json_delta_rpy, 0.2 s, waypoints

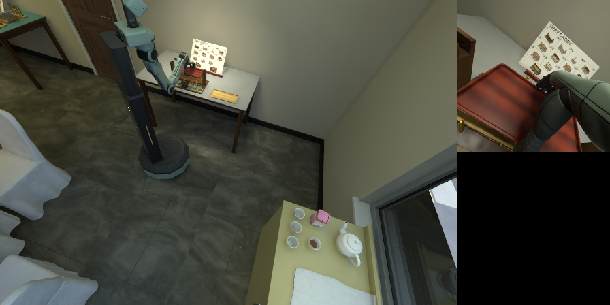R 563 293 125, 3 2 -100, 82 58 4, 115, tips 20 -24 141, 27 134 144, 6 132 146, -16 133 142. Base. Camera -365 -1428 1303, 43 42 -80, 79 -60 10

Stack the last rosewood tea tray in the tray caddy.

{"arm": {"position": {"x": -2.0, "y": -0.3, "z": -1.4}, "rotation": {"roll": -0.3, "pitch": 0.5, "yaw": 0.0}, "thumb": {"thumb_x": -4.7, "thumb_y": 13.4, "thumb_z": 3.1}, "index": {"index_x": -0.2, "index_y": -17.1, "index_z": 5.3}, "middle": {"middle_x": 0.2, "middle_y": -10.7, "middle_z": 1.9}, "ring": {"ring_x": 0.4, "ring_y": -7.3, "ring_z": 2.2}}}
